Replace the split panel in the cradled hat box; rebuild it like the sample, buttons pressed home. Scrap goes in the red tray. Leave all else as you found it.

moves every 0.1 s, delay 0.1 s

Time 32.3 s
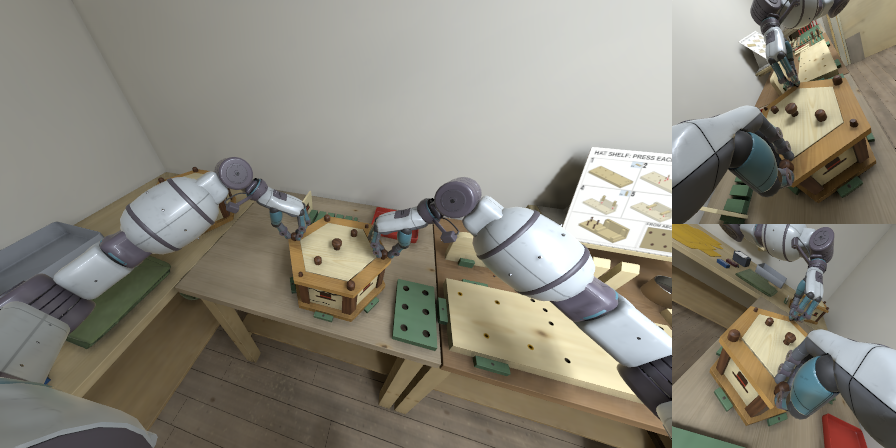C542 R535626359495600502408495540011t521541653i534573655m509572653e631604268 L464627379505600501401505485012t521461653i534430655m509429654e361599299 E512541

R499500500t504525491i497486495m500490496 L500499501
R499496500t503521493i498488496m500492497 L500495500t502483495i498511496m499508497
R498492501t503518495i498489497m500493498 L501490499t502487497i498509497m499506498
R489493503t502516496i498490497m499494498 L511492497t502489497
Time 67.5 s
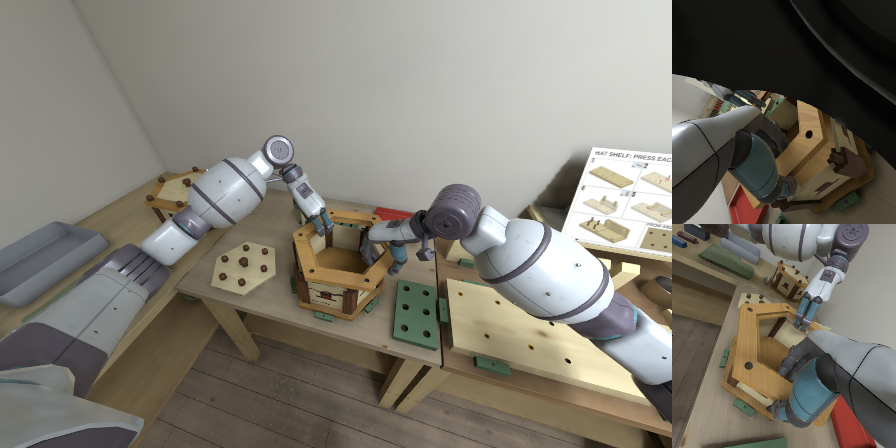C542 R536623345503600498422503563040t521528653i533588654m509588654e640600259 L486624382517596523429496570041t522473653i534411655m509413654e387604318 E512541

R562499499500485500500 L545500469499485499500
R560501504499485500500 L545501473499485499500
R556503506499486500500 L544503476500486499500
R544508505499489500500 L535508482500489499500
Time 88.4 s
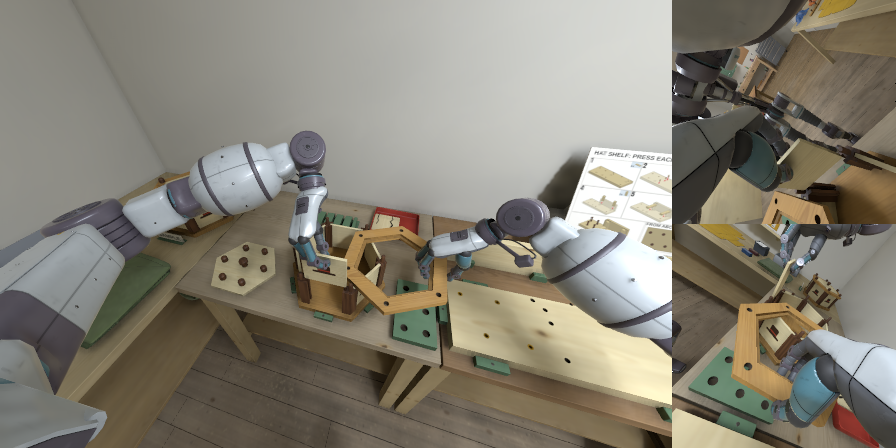C542 R572634346504600499406504535040t522527653i534587654m508587655e649595244 L489610339537591483530506595003t521455653i533433655m509432654e383578329 E512541

L501517501498500502500
L501513501
L501507500
hold
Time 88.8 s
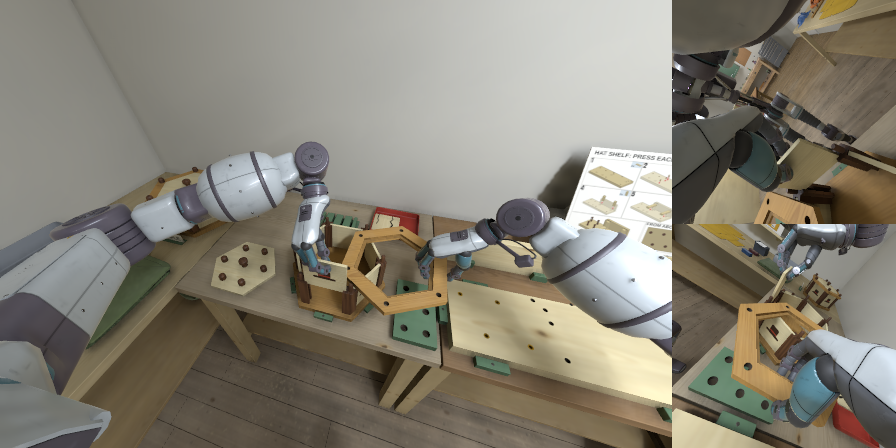C542 R572634346503600499406504535040t522527653i534587654m508587655e649595244 L490616339536591481530508595003t521455653i533433655m509432654e384581328 E512541

hold
hold
L499515500
L500530500e499509495
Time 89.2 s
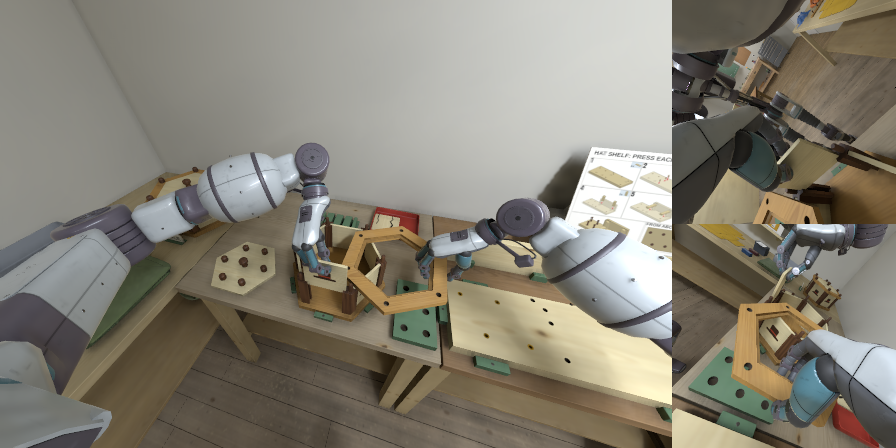C542 R572634346503600499406504535040t522527653i534587654m508587655e649595244 L490618339536592481530508595003t521455653i533433655m509432654e384582328 E512541

L500540500e500513494
L500539501t504481493i498511495e500514494
L500538500e500515495
L500531500e501512496
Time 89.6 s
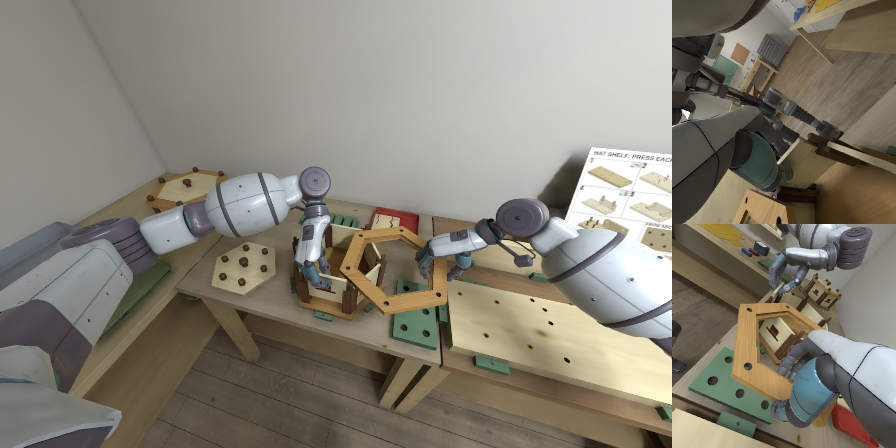C542 R572635346503600499406504535040t522527653i534587654m508587655e649595244 L490634339536591481530508595003t522455653i533433655m509432654e385588326 E512541

L499521500
L499514500
L499508500
L500503500
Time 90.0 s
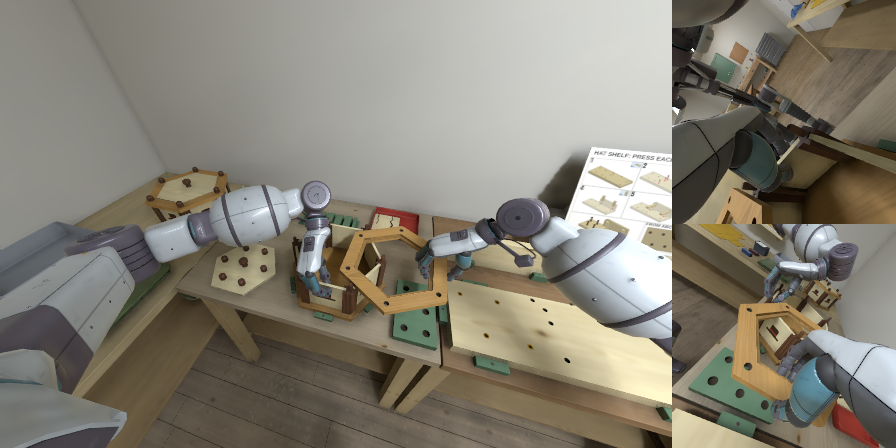C542 R572634346504600499406504535040t522527653i534587654m508587655e649595244 L490641339536591481530508595002t522455653i533433655m509432654e385591325 E512541

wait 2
Lt503485495i498508497m499507497
L500501500t501495499i499503499m500502499
Lt500501500i500499500m500499500
hold
Lt500501500i500499500m500499500
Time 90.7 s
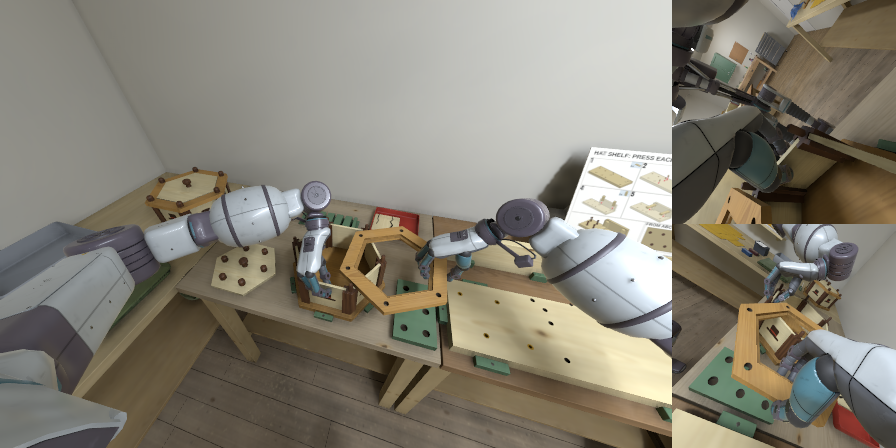C542 R572635346503600499406504535040t522527653i534587654m508587655e649595244 L489641339536591481530508595006t521457653i533431655m509431654e385591325 E512541

L500498500
L500490500t500503500i500497500m500497500
L500481500t500507500i500492500m500492500
L500472500t500510500i500489500m500489500
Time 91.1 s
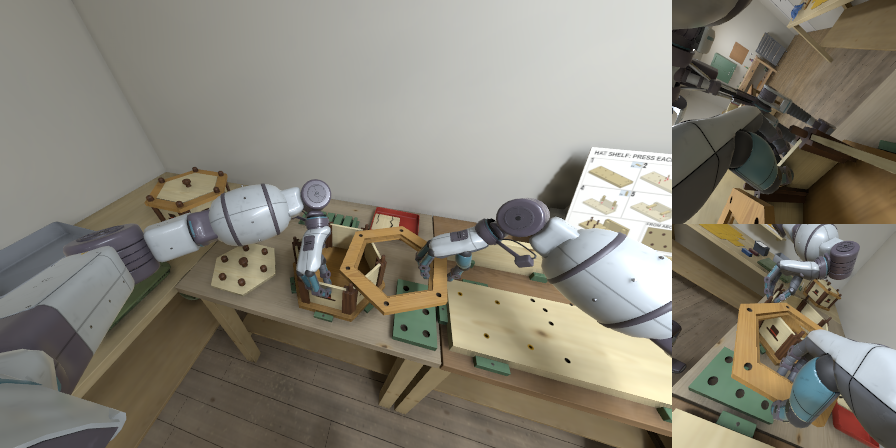C542 R572634346503600499406504535040t522527653i534587654m508587655e649595244 L490637339536592481530508595013t521460653i533428655m509427654e385589325 E512541

L502467502500497500500t500511500i500488500m500488500e498485505
L509467509500484502500t500511500i500488500m500489500e495484504
L517472518501470504500t500511500i500489500m500489500e493487501
L522483523501462505500t500511500i500489500m500489500e491493498
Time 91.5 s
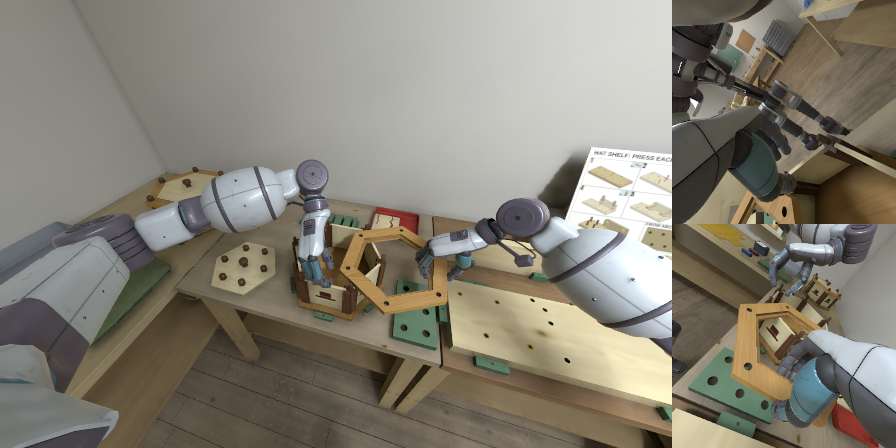C542 R572635346503600499406504535040t522527653i534587654m508587655e649595244 L493624343536593490508507599041t521474653i533412655m509412654e383583327 E512541

L525490526502458504500t500511500i500489500m500489500e490495496
L526495527502456504500t500509500i500491500m500491500e491496495
L526495528502455504500t500504500e493494497
L527495527502455504500
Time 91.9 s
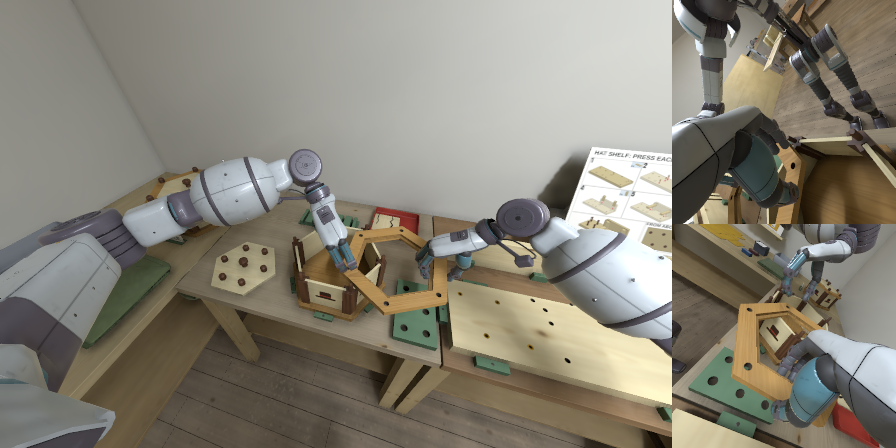C542 R572634346504600499406504535040t521527653i534587654m508587655e649595244 L504621355526596513448503585064t521485653i533401655m509400654e380581326 E512541

L527499526503457504500
L523507522503465503500
L517518517502474502500
L509528510501485500500
